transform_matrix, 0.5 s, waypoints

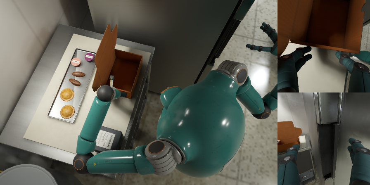R 7 -502 288, 100 0 -7, 0 -100 0, 126, tips 0 -75 146, 12 74 147, -12 74 147. L 407 97 87, 19 -35 -92, -87 -50 1, 63, tips 0 41 145, 12 -40 146, -12 -39 146. Base. Camera 28 383 1186, 24 -31 -92, -78 -63 1
right matrix: 0.072 -0.004 0.997 0.007 0.004 -1.000 -0.004 -0.502 0.997 0.004 -0.072 0.288; gripper: 0.126; thumb: 0.000 -0.075 0.146; index: 0.012 0.074 0.147; middle: -0.012 0.074 0.147
left matrix: 0.463 -0.865 0.194 0.407 -0.790 -0.502 -0.352 0.097 0.402 0.010 -0.916 0.087; gripper: 0.063; thumb: 0.000 0.041 0.145; index: 0.012 -0.040 0.146; middle: -0.012 -0.039 0.146
base: 0.000 0.000 0.000

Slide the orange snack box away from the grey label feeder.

right matrix: 0.072 -0.003 0.997 0.007 0.004 -1.000 -0.004 -0.502 0.997 0.004 -0.072 0.288
left matrix: 0.455 -0.868 0.197 0.434 -0.794 -0.496 -0.350 0.017 0.402 0.003 -0.916 0.086; gripper: 0.064; index: 0.012 -0.040 0.147; middle: -0.012 -0.040 0.147
